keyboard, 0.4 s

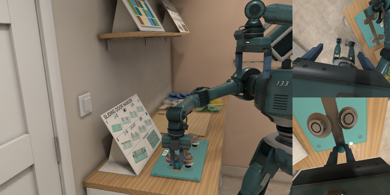R 101 503 939, 0 100 -2, 95 -1 -32, 23. L 361 135 870, 0 100 0, -40 0 92, 110. Base. Camera 570, -1 23 97, 100 5 0

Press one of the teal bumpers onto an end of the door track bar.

R> f2 x9
